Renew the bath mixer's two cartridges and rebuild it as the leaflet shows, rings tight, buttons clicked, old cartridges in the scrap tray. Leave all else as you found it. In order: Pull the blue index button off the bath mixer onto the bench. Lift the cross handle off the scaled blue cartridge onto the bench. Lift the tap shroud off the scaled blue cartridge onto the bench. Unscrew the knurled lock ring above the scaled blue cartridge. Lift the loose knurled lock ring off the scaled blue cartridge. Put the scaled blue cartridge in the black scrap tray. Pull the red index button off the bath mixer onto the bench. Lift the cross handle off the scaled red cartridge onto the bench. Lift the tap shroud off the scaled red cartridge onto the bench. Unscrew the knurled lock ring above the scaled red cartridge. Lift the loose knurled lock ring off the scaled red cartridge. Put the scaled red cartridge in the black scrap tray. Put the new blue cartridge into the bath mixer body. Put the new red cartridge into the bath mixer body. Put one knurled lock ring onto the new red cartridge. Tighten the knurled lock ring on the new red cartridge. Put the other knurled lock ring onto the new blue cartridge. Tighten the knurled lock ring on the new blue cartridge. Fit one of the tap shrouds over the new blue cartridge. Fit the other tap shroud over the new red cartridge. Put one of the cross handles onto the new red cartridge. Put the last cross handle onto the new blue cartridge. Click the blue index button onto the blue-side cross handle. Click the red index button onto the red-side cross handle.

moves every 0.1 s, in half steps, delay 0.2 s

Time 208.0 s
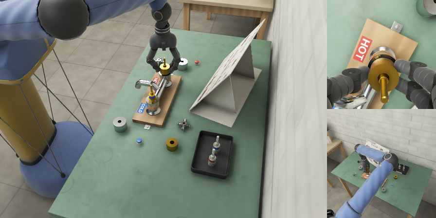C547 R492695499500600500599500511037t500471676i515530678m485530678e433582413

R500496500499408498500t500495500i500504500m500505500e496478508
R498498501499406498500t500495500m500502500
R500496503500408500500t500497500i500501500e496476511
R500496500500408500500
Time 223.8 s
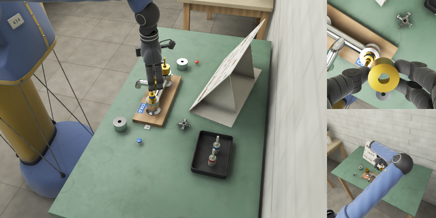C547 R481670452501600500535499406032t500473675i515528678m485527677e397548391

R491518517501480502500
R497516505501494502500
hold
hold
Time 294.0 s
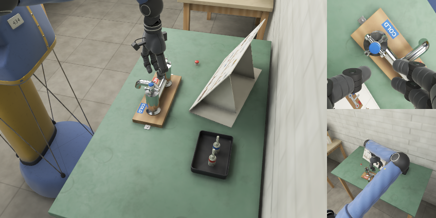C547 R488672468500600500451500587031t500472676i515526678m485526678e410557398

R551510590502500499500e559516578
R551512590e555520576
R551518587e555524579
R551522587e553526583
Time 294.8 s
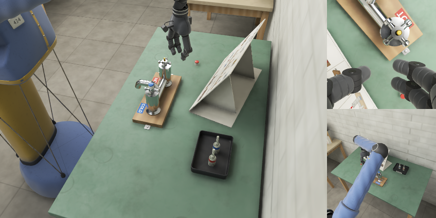C547 R513680507499600500452500588032t500472676i515526678m485526678e435564436

R548538582e539542591
R549544581e536544597
R545552576
R542558572
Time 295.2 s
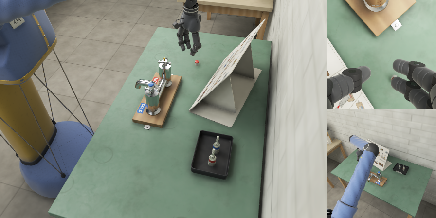C547 R524689525499600500452500588032t500472676i515526678m485526678e443573456

R535566559
R528568544
R516558526
R506540511
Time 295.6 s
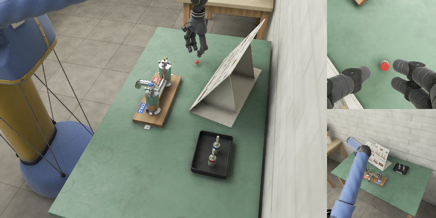C547 R532703538499600500452500588032t500472676i515526678m485526678e449586473

R498518501
R497504500
hold
R498498501500500500500
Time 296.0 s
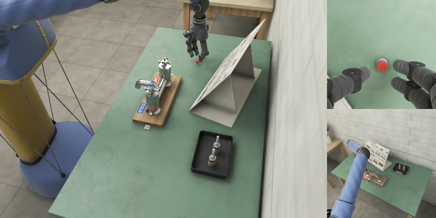C547 R533709539500600500452500588032t500472676i515526678m485526678e450590474

hold
R498500501
R497508500
R499518498
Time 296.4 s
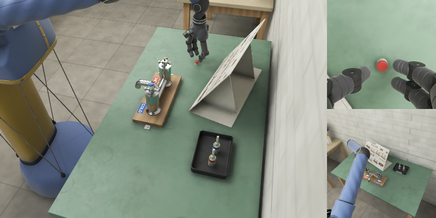C547 R533710539500600500452500588032t500472676i515526678m485526678e450590474

R499524498
R498528501e505522509
R498524501e505522509
R498516501e503518508
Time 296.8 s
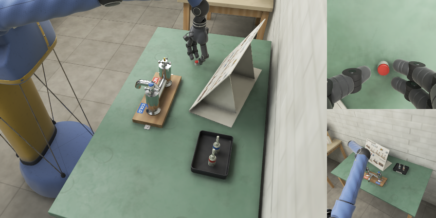C547 R534715539500600500452500588032t500472676i515526678m485526678e451593474

R497508500
hold
hold
hold
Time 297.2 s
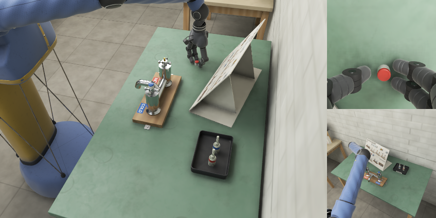C547 R533718539500600500452500588032t500472676i515526678m485526678e451595474

hold
Rt500504500i500496500m500495500
Rt500512500i500488500m500488500
Rm500488500
Rt500501500i500499500m500498500
Rt500505498i500496498m500495498
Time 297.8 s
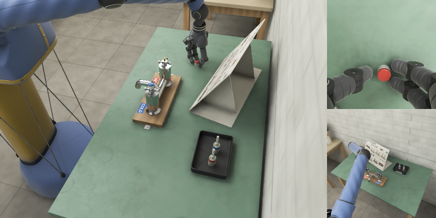C547 R534718539500600500452500588017t500480677i515520678m485519678e451595474

Rt500510496i500492497m500492497
R498494501i500492498
R497480500t500506498i500495499m500494498
R491462495t500507497i500494498m500494498
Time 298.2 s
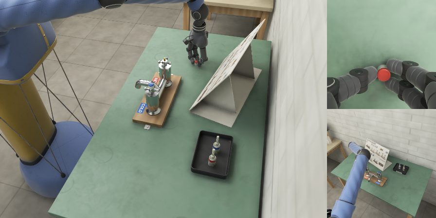C547 R534718539500600500452500588009t500484676i515516677m485515677e451595474

R475444479
R459432461t500508497i500493498
R450426450t500509497m500493498
R444428445t500510496i500492497m500492497e476444427
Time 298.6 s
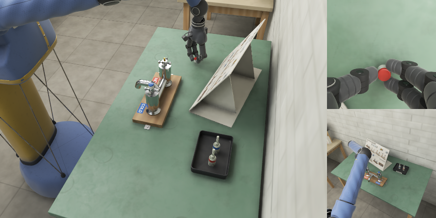C547 R530709535501600500452501588009t500484675i515516677m485515677e448586465

R441432442t500511495i500491496m500491496e471446426
R441432442e469450425
R440434441t500511496i500490497m500491497e466454425
R437436440e463456427
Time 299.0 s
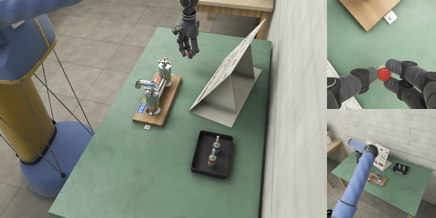C547 R518693523501600500452501588008t500484675i515515677m485514677e441572447

R437438440e458458428
R437440440e457462430
R437448440e458470431
R442458444e460476437
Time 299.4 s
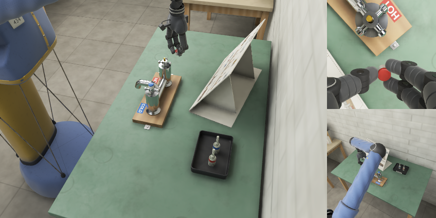C547 R504680509501600500452500588008t500484676i515515678m485514677e431562429

R459482461e475492456
R477506480e493506478
R491512495
hold
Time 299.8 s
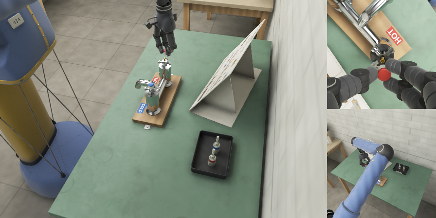C547 R494674499501600500452500588008t500484676i515515678m485514677e425559419

hold
hold
hold
hold
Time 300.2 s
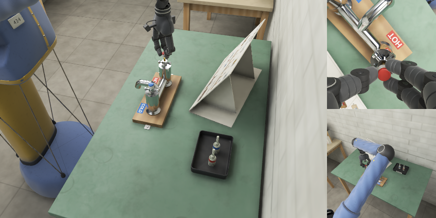C547 R493675498500600500452500588008t500484676i515515678m485514677e425559418

R500506503
R500516503
R500518503
R498516501
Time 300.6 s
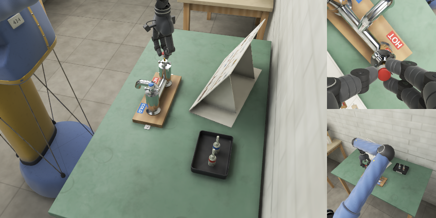C547 R493676498500600500452500588008t500484676i515515678m485514677e426560419

R498514501
R498512501
R498512501
R498512501
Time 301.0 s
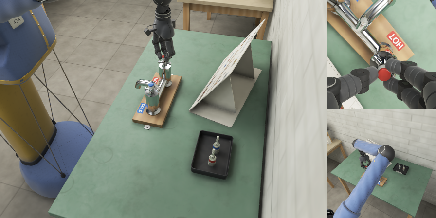C547 R494680498500600500452500588007t500484676i515515678m485514677e427562418

R497512502
hold
R500508503
hold
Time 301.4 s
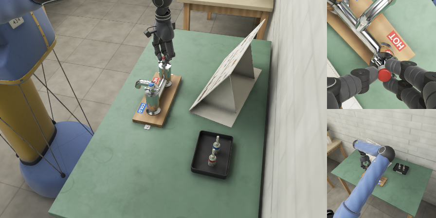C547 R494681498500600500452500588006t500485675i515514677m485513677e427563418

hold
R498502504
R498498504
R498494504
R498490504
R498490504
Ri500490495m500492497
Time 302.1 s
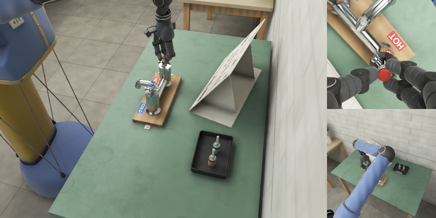C547 R494681498500600500452500588007t500485676i515515678m485514677e427563418

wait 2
Rt500506498i500495498m500496499
Rt500501500i500500501m500501500
R500492503500498500500t500499500i500501500m500502500
R500490503t500498500i500502500m500503500
R497478502t500496499i500503499m500503499
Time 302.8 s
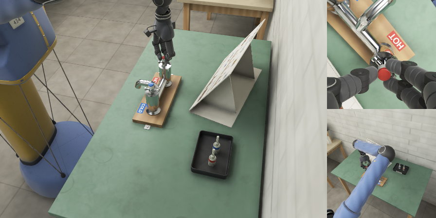C547 R494680498500600500452500588010t500483676i515516678m485515678e427562418

R492462503t500492499i500507499m500509499e488478502
R476440509t500484500i500516500m500516500
R458424515t500479501i500521501m500521501e472456497
R447418520e457428506
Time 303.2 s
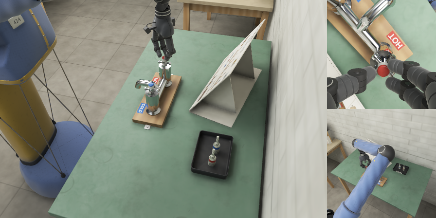C547 R493674498500600500451500587022t500477676i515522678m485521677e424557418

R439420520m500509500e453428509
R438424521e462448500
R442434520500502503500e468462495
R457450516
